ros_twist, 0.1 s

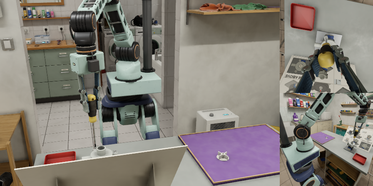R 546 -225 279, 0 1 -100, -42 91 1, 31. Base. Camera 1452 -251 636, -92 20 -34, 22 97 -2

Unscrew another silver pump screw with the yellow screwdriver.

twist: {linear: {x: -0.006, y: 0.000, z: -0.031}, angular: {x: 0.00, y: -0.01, z: 0.28}}
gripper: {position: 0.000}
cmd_vel: {linear: {x: 0.000, y: 0.000}, angular: {z: 0.00}}
